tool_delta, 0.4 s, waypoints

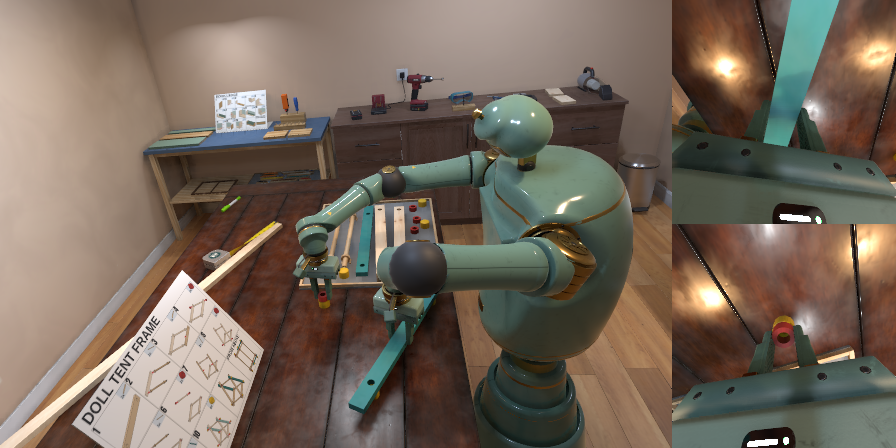R -132 782 1023, 1 100 1, -96 1 28, 27. L 65 781 826, 0 100 0, -85 0 52, 37. Base. Camera 825, -6 48 88, 99 12 0

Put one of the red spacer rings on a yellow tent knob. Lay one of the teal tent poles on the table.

R500500501499500499513 L500500499501500500511 B500500500
